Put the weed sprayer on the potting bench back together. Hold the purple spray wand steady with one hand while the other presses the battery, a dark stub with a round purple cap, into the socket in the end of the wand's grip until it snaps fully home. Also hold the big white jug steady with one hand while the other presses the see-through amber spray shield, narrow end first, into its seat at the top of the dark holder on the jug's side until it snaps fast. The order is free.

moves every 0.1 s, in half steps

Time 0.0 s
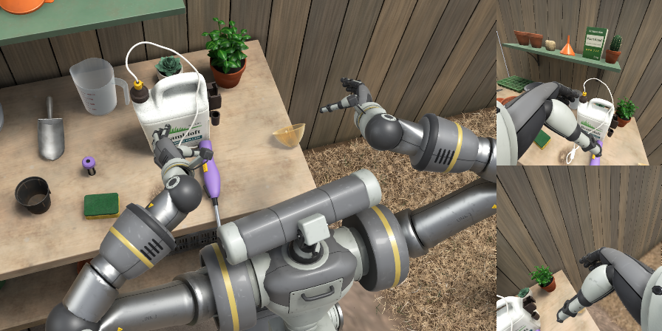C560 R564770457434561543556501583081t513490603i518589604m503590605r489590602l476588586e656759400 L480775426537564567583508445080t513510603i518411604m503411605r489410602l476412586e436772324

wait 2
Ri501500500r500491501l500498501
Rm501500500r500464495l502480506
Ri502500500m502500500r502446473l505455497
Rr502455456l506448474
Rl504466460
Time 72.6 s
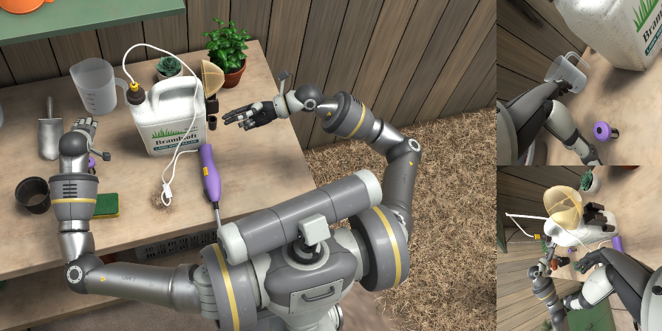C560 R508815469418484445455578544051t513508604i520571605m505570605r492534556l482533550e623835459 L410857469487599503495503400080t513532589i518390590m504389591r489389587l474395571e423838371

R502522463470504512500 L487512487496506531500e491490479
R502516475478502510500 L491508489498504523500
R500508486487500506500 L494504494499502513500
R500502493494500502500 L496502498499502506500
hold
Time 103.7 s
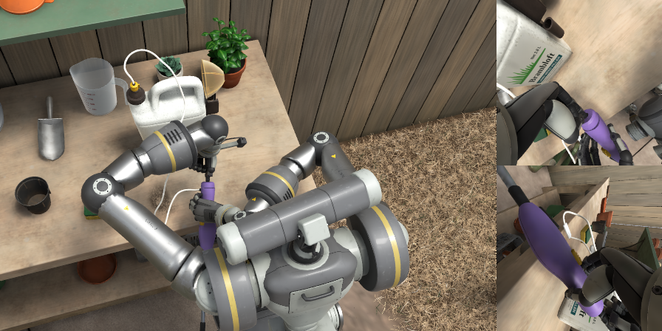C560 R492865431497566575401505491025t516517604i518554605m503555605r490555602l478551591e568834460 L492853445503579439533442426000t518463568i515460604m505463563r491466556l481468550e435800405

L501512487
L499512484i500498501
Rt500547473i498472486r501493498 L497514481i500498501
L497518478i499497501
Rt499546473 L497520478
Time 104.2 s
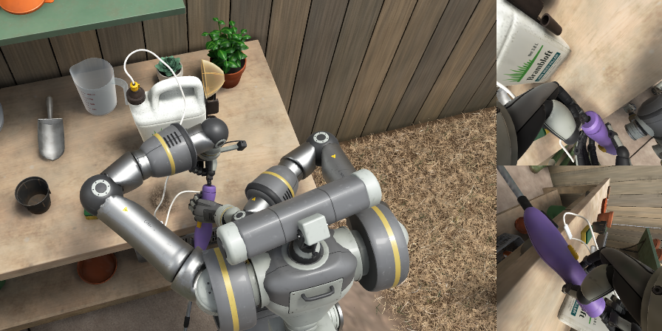C560 R492865431497567575401506490023t523520604i519556606m502556605r490554602l479551591e568834460 L492854443504579439533442426000t518463568i516467602m505463563r491466556l481468550e434800404

L499520477i498493503
L498522475t500499500i498491503
Li498490504
Li497486505
Rt494545472i497466485m502483494 Li496482508
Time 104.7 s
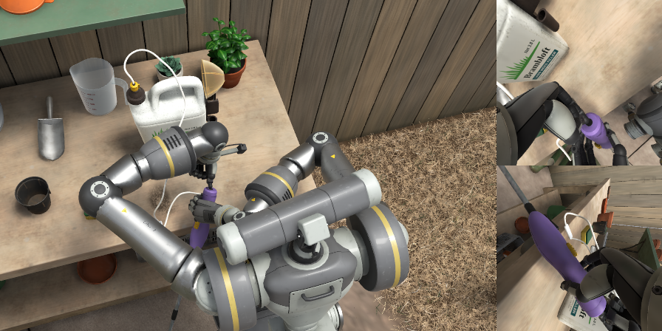C560 R491865430497566575401506491021t527523603i519558606m502555605r490553602l482550590e567834460 L492856441504579439533441426000t518463568i517473598m505463563r491466556l481468550e434801403

Li496480508
Li495477509
Rt493544472i498463484m500481492l495500501
Li495475508
Li496475507
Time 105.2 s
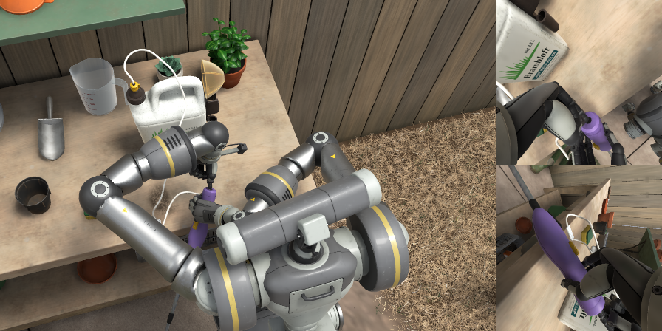C560 R491866430497566575401507490019t529526603i518560607m501555606r490554602l482551591e567834460 L493855441504579439533441426000t518464568i516469601m505463563r491466556l481468550e434801403

Rt493544472i498462483m503480491 L496512491i495474507
L495508496
L495504503i495473507
L495502510i495474506
L495498515i496475505
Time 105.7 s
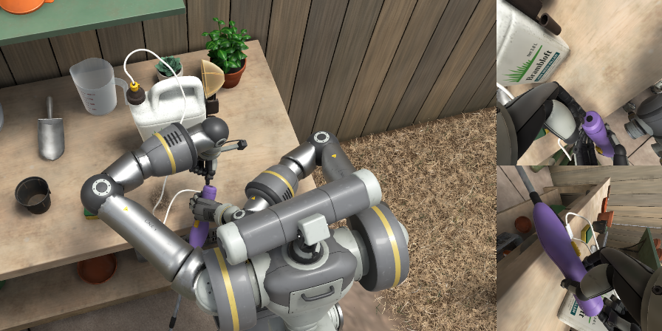C560 R492865432497566575401506491018t529525603i518558607m503554607r490553602l479551591e568834460 L492854443503578438533441427000t518463568i513448607m505463563r491466556l481468550e435801404

L496492519i497482502
L499484524i501506499
L500484522i502514498
L500490514i502514497
L502496506i501508498
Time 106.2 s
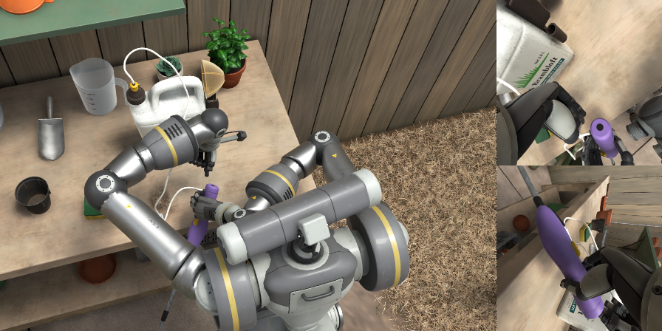C560 R492864432497566575400505492018t529525603i517557607m503553607r490552602l479549591e568834460 L492852448503579438533441427000t518463568i514457605m505463563r491466556l481468550e437800407

Li501504499
Li500502499
hold
Lt500500503i500497501m500500501
Lt499503517i499484504m500499511
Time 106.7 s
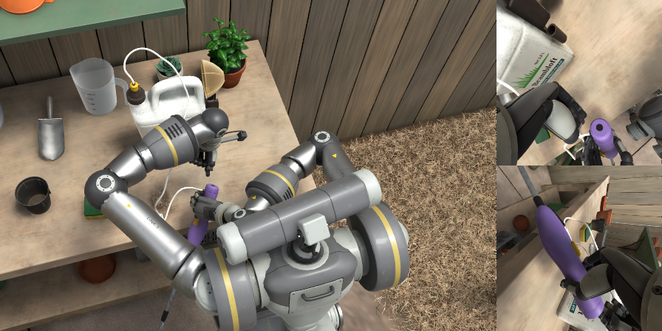C560 R492864432497566575400505492018t529525603i517557607m503553607r490552602l479550591e568834460 L492852448503579438533441426000t518463569i514457605m505463563r491466556l481468550e437800407

Lt497518533i500467503m499487530
Lt496538533i502460499m499461540
Lt496542521i506467497m500450531
Lt498533505i505478496m501463514l501499500
Li504489497m502478501
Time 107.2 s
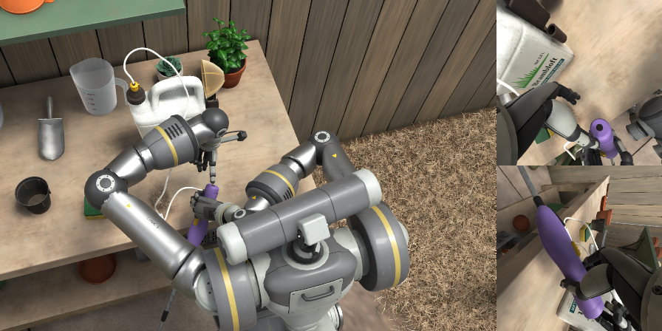C560 R492864432497566575400505492018t529525603i517557607m503553607r490552602l479550591e568834460 L492852448503579438533441426078t513506604i519413605m505417606r491466556l482467550e437800407

Lt500507498
Lt500503499
L502500499498502501500t500494501i500504501m500504500
L505502492498504504500t500490501i500508501m500508500
L512504485495504508500t500487501i500511501m500511500
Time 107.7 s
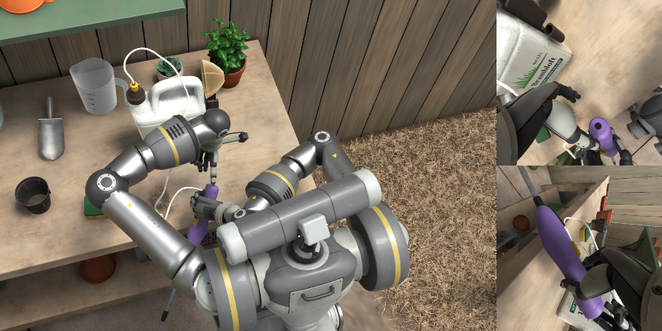C560 R492864432497566575400505492018t529525603i517557607m503553607r490552602l479550591e568834460 L492852447501578437533441427077t513505604i520415605m506415605r491466556l482467550e437800407

L520508475492508513500t499488500i500511500m500511500
L521510470490510514500t499495500i500511500m500511500e520490520
L515512471492508510500t500495500i500504500m500505500
L505512478496504505500t500496500i500504500m500505500
L499512484t500493500i500501500m500501500r500500499l500500499
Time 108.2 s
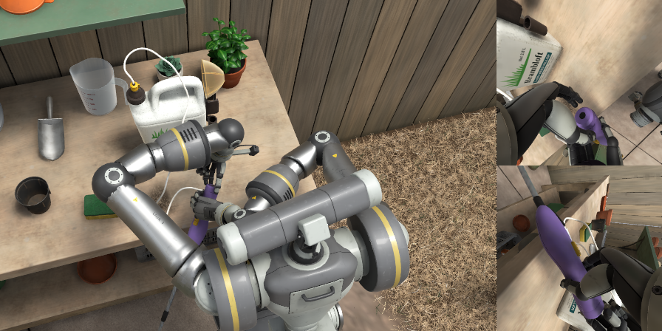C560 R492864432497566575400505492018t529525603i517557607m503553607r490552602l479550591e568834460 L496855440490573433534439428051t513492604i520428605m506428605r491466556l482467550e440799411

L497508492498500501500t500499500i501500500
Lt500499500i501500500m500501500
Lt500501500i500502500m500502500
Ll501500501
hold
Lt500497500i500502500m500502500
Lt500495500i500505500m500505500
Lm500505500
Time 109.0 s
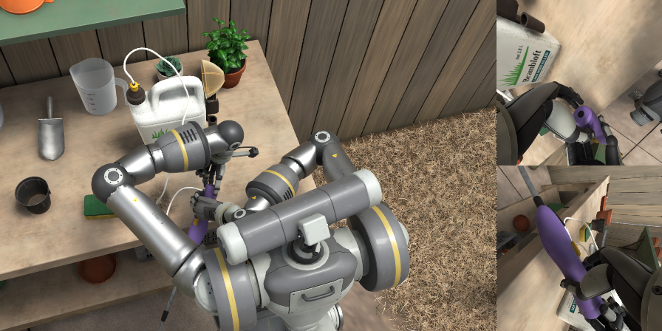C560 R492864432497566575400505492018t529525603i517557607m503553607r490552602l479550591e569834460 L495855439490573432534439429044t513489604i520432605m505432605r491466555l482467550e440799411

Lt500496500i500505500m500505500
Lt500496500i500505500m500505500
Lt500496500i500505500m500505500
Lt500499500i500506500m500505500
Lt500501500i500506500m500501500
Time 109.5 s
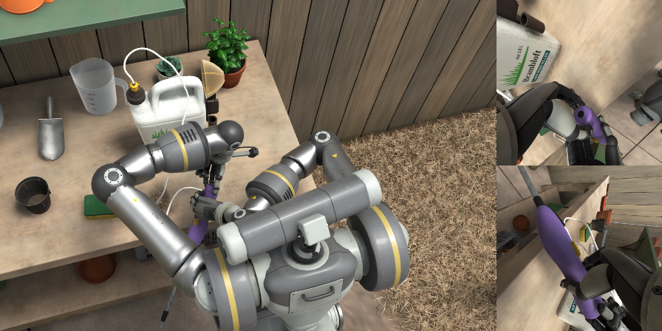C560 R492864432497566575400505492018t529525603i517557607m503553607r490552602l479549591e569834460 L495855439490573432534439429033t513485605i520439606m505439606r491466555l482467550e440799411

Lt500497500i500501500m500501500
Lt501491499i500502499m500503499r500500499l500500499
Lt501486497i499504498m500505498r500500497l500500498
Lm500506498
Lt501487498i499507499m500507498l501500498
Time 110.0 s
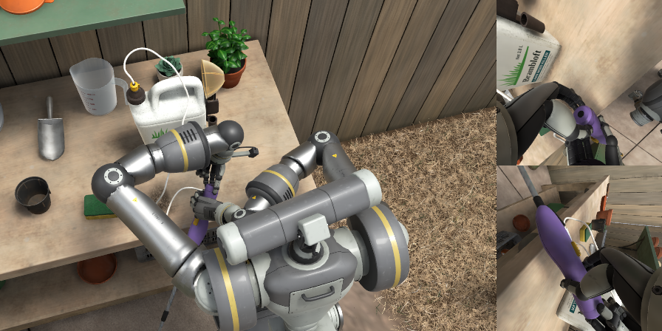C560 R492864432497566575400505492018t529525603i517557607m503553607r490552602l478550591e569834460 L495855439490573432534439429031t513484604i520440605m506439605r491466553l482467549e440799411

Lr500500498l501500498
Lr500500498
Lt501487497r500500498l500500498
Lt501486497r500500498l500500498
Li499507498m499507498r500500498
L501498502r500499498l500499498
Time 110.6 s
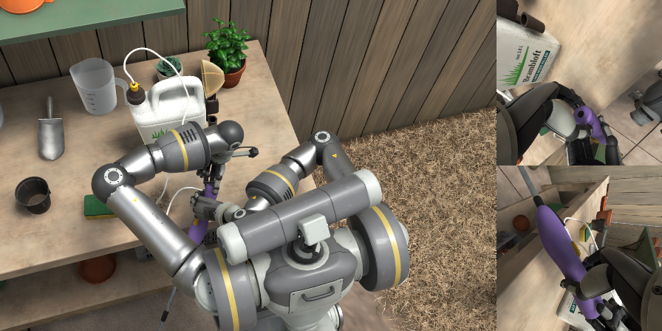C560 R492864432497566575400505492018t529525603i517557607m503553607r490552602l478549591e568834460 L495855439490573432534439429031t513484604i520441605m505440605r492466550l482467545e440799411

L502496503r500499498
L502496503
L502496503
Lt501486497r500499499l500499499
hold
hold
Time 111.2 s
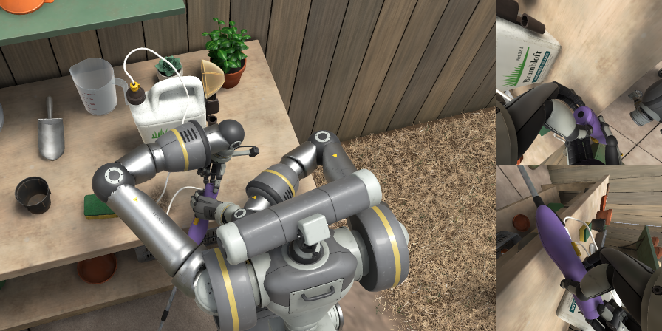C560 R492864432497566575400505492018t529525603i517557607m503553607r490552602l478549591e569834460 L496855440490573432534439429031t512484604i520441605m505440605r492465547l482465543e441799411

L500500500t501491499i500504499m500505499
L499502498t500499500i500501500m500501500
Lt500501500i500499500m500499500
hold
Lt500501500i500499500m500499500
Li500499500m500499500
Lt500504500i500496500m500496500
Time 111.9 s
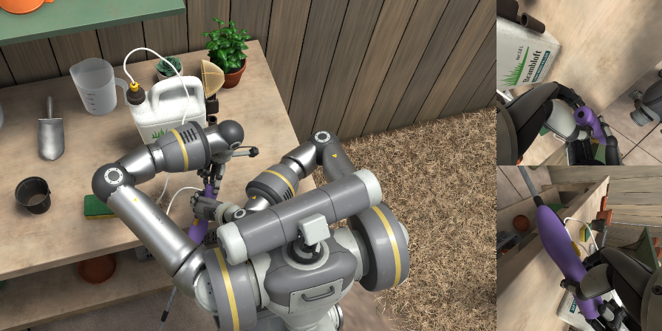C560 R492864432497566575400505492018t529525603i517557607m503553607r490552602l478549591e568834460 L495855440490573432534439429035t512486605i520439605m505438606r492465547l482465543e440799411

Lt500506500i500492500m500492500r500502502l500500502
Lt500505500r500501505l501502504
Li500495500l500501503
Lt500499500i500499500m501500500r500500503l501502504
Lt500501500i500498500m500499500r500500502l500501503
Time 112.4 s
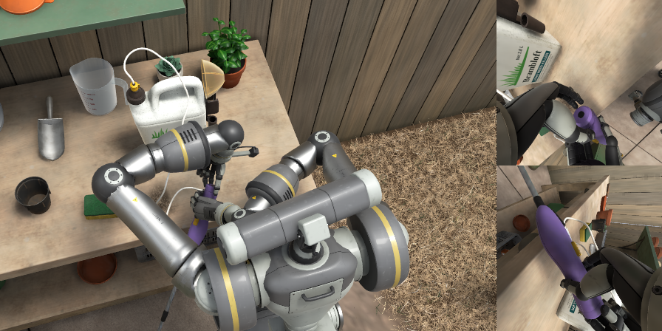C560 R492864432497566575400505492018t529525603i517557607m503553607r490552602l478549591e568834460 L495855440490573432534439429047t512491605i520431605m505431606r492466552l482467548e440799411

hold
Lr500500502
Ll500500501
Lr500500502
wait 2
L502496503
L504490509
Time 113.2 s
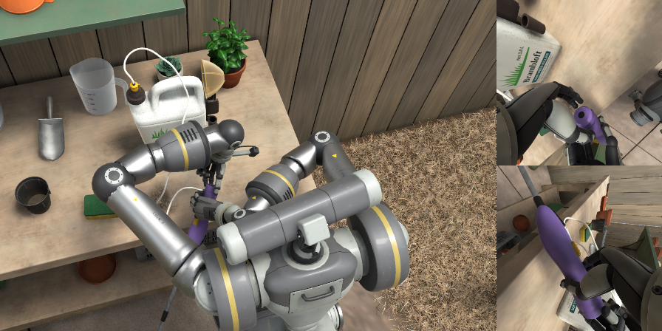C560 R492864432497566575400505492018t529525603i517557607m503553607r490552602l478549591e568834460 L496855440490573432534439429050t512492605i520430605m505430606r492466555l482467550e440799411

L506480517502502499500
L507472522504502499500
L501462516509508499500
L491454508512516497500
L479446497517522494500
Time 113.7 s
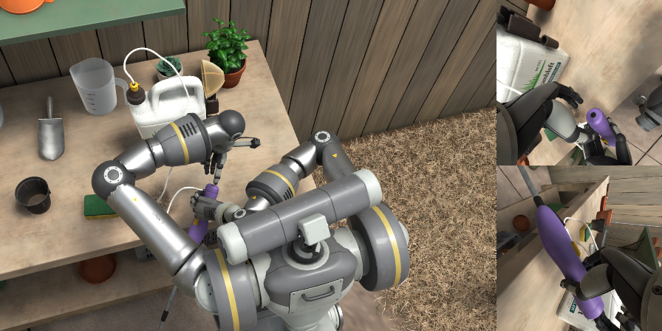C560 R492864432497566575400505492018t529525603i517557607m503553607r490552602l478549591e568834460 L496847444487577438528443423050t512492605i520429605m505430606r492466555l482467550e441795410

L472444490522524493500
R501498504496500498500 L466452484523524492500e457484435
R500498512491498497500 L459460484523526492500e454490425
R499500517487496494500 L449472481523526492500
R499502524485496491500 L444484480523526492500
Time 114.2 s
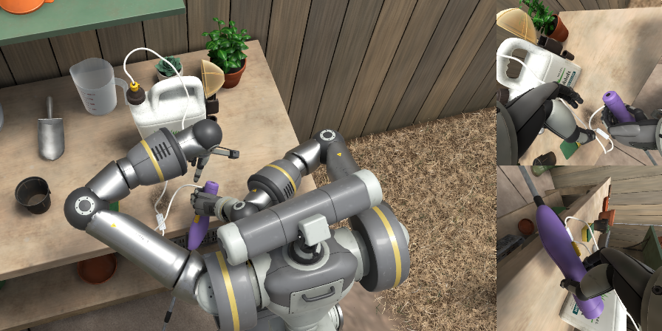C560 R492865435499571571401509490018t529525603i517557607m503553607r490552601l478549591e571833461 L484835441481590462502462408050t512492605i520429605m505430606r492466555l482467550e429793392

R499498532481496489500 L440488477523526492500
R500498533478496488500 L437488477523526492500
R499500534476496489500 L437490477523526492500
R498500537475494488500 L437494477523526492500
R501500538477494486500 L437498481524526494500
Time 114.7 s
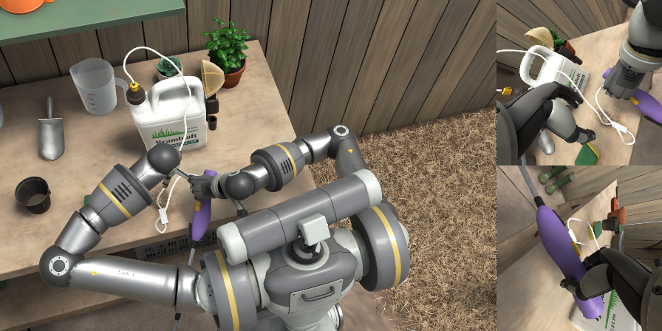C560 R492865444505583555403518483018t529525603i517557607m503553607r490552601l478549591e579831463 L467833435482598488476484404050t512492605i520429605m505430606r492466555l482467550e419802363

R501500538479494490500 L437504484524526494500
R501502538478492493500 L438512486523526492500
R499506539478492493500 L439520490522528490500
R499508539480490491500e514492503 L436522494523528492500
R500510540481488493500e512494504 L436524494524526494500
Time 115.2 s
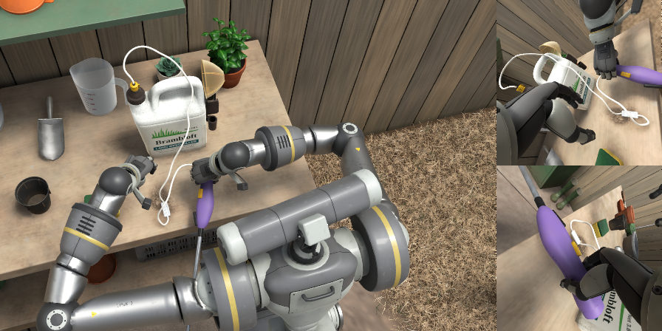C560 R492867454509591540407522471017t529525603i517557607m503553607r490552601l478549591e584830465 L450837434490598514453508412050t512492605i520429605m505430606r492466555l482467550e420811337

R501514542483486497500 L438524493524526494500
R501518542484486498500 L441524493522526493500
R502516544486486500500 L452518496518520495500
R501516542486486500500 L467514497512514497500
R502520539487486499500 L483506499
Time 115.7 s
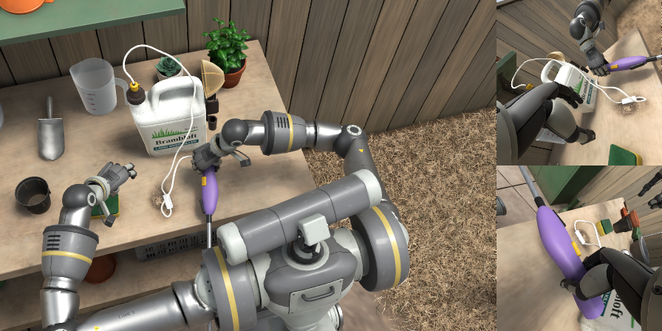C560 R492872465505596529412518456017t529525603i517557607m503553607r490552601l478549591e586832465 L438842433499595531439524425050t512492605i520429605m505430606r492466555l482467550e423814326

R501522538487486499500
R500520533487488499500
R500520526490492499500
R501520521492494498500
R502516518492496498500
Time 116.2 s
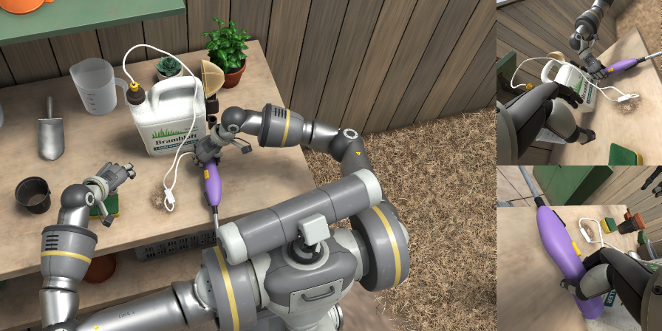C560 R492878473504598521416515447017t529525603i517557607m503553607r490552601l478549591e585835463 L437842433499595531439524425050t512492605i520429605m505430606r492466555l482467550e423814326

R502512513
R499510510497498499500
R499504506497498499500
R500500500
hold
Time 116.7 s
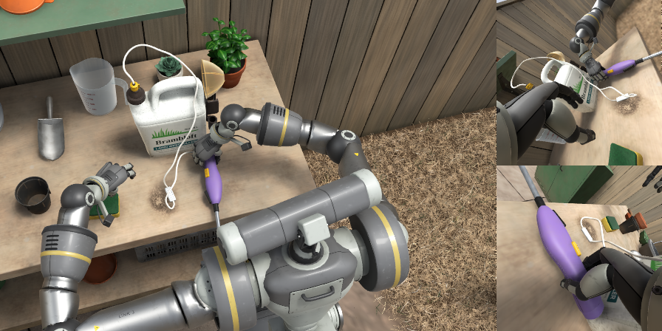C560 R492880475504598519417514446017t529525603i517557607m503553607r490552601l478549591e583836463 L437842433499595531439524425050t512492605i520429605m505430606r492466555l482467550e423814326

hold
R500504500
R500508500
R500508500
R500506500
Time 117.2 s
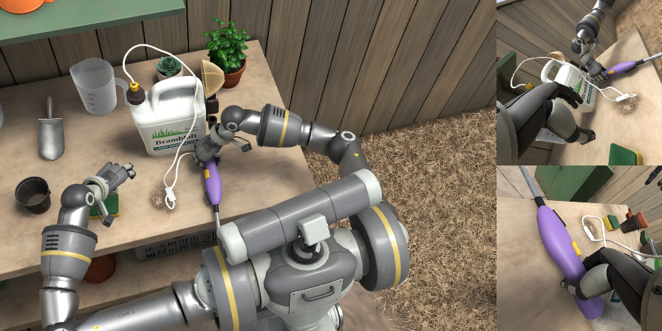C560 R492882475504598519417514446017t529525603i517557607m503553607r490552601l478549591e583837463 L437842433499595531439524425050t512492605i520429605m505430606r492466555l482467550e423814326

R500506500
R500506500
hold
hold
hold
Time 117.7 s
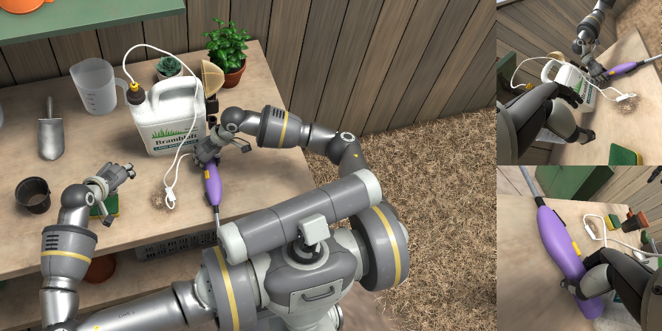C560 R492883475504598519417514446017t529525603i517557607m503553607r490552601l478549591e583838462 L437842433499595531439524425050t512492605i520429605m505430606r492466555l482467550e423814326

R502500499t492542475i499469487m501485492r500498499
Rt490522493i500487496m500500498r499508501l497512503
R500500500t486491501i500510499m500514499r499517501l498522502
Rt485478502i501518499m500519499r500522501l498525501
R499502498t488475500i501518498m501517498r500518500l499521498
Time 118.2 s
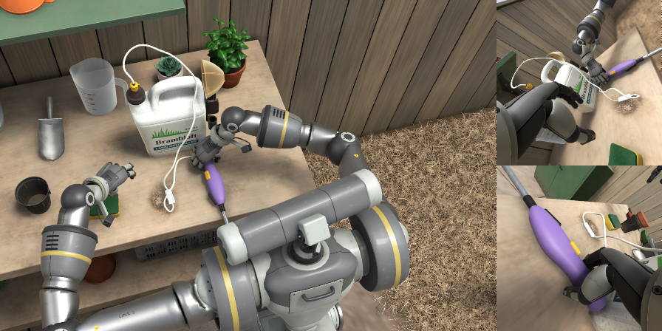C560 R492883475504598519417514446043t516513605i517570606m503568606r489570603l478568593e583838462 L437842433499595531439524425050t512492605i520429605m505430606r492466555l482467550e423813326

Rt493481499i501515498m500515498l499516496
R499502498t497494499i501510498m500506499r500504499l499513495
R500500500m500501500l499505498
R500498500i500503500l500499500
Rt501501500i500500501l500497501
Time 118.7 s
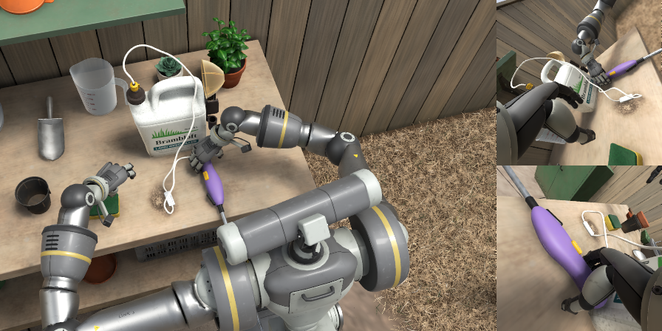C560 R492883475504598518417514446064t512502604i518582604m504576605r489577602l477578590e583838462 L437842433499595531439524425050t512492605i520429605m505430606r492466555l482467550e423814326

R500496500i500495501
Ri500494501
R500498500
R500498500
R500496500
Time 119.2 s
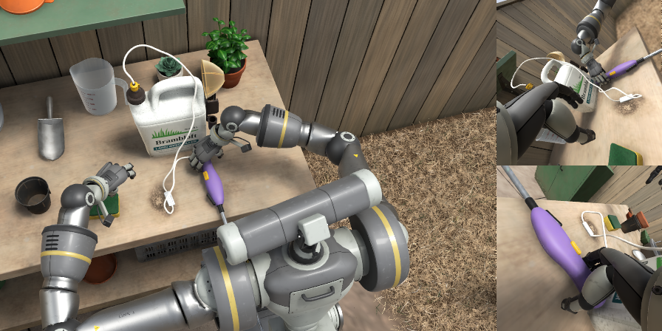C560 R492883475505598518417514446061t513503604i518576605m504576605r489577602l478575592e583838462 L437842433499595531439524425050t512492605i520429605m505430606r492466555l482467550e423814326

hold
hold
hold
R503498501
R504498502
R506496501
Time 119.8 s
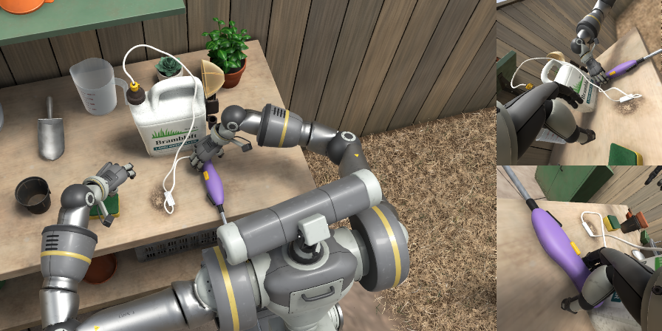C560 R493882475504598518417514446061t513503604i518576605m504576605r489577602l478575592e584838463 L437842433499595531439524425050t512492605i520429605m505430606r492466555l482467550e423814326

R507496503
R507494503i500499500
R506494501
R506494501
R506494501i499499500
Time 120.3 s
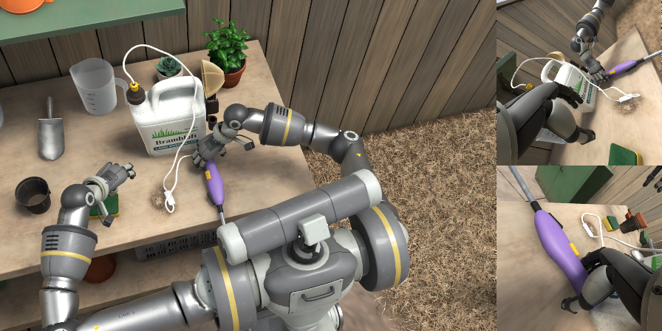C560 R495881475504598518417514446060t513503604i518576605m504576605r489577602l478575592e585837463 L437842433499595531439524425050t512492605i520429605m505430606r492466555l482467550e423814326

R506494501e505488504
R504494502e505488504
R504492502i500499500e504494502
R503492501
R500488500i501500500
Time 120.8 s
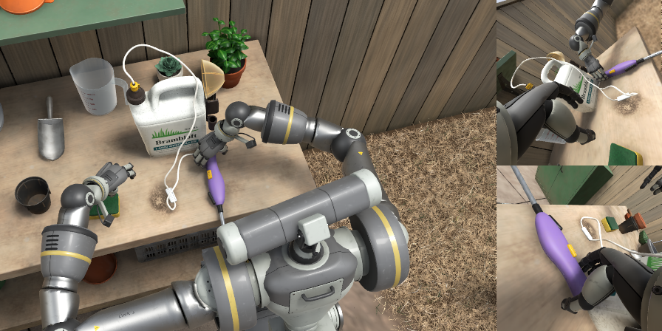C560 R495879476505598518417514446060t513503604i517576605m504576605r489577602l478575592e586835464 L437842433499595531439524425050t512492605i520429605m505430606r492466555l482467550e423814326

R499484498
R498480497
R498476497
R501472494
R502472492
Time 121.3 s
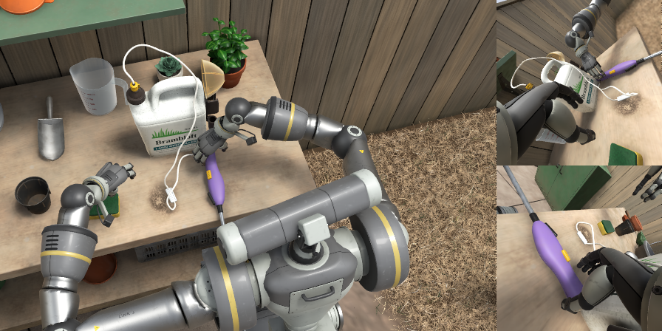C560 R495872475504598519417514446060t513503604i518576605m504576605r489577602l478575592e586833464 L437842433499595531439524425050t512492605i520429605m505430606r492466555l482467550e423813326

R501482494
hold
hold
hold
R508486495
R517472489
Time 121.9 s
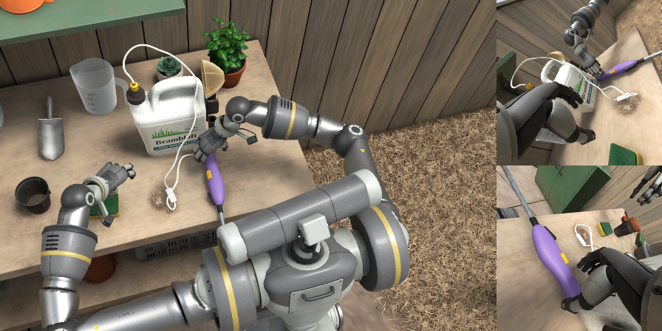C560 R496870474505598518417514446060t513503604i518576605m504576605r489577602l478575592e587831465 L437842433499595531439524425050t512492605i520429605m505430606r492466555l482467550e423814326

R532452479501500502500
R547440474502500503500
R566440476504498507500
R579448482507496510500e590480499
R587456486508496512500
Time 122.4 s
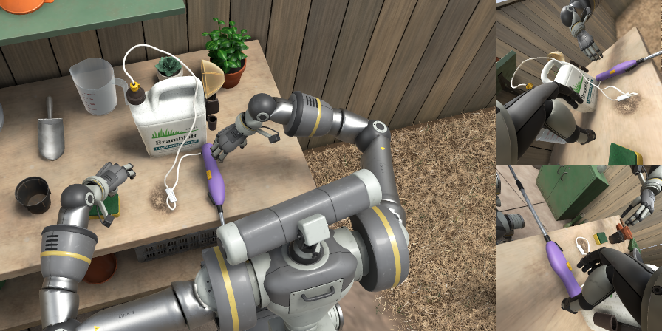C560 R510855468499597522417512445060t513503604i518576605m504576605r489577602l478575592e604826466 L437842433499595531439524425050t512492605i520429605m505430606r492466555l482467550e423814326

R589458487509496513500
R589462487509496513500
R585464487508496512500
R566472491505498508500
R542482494504498507500
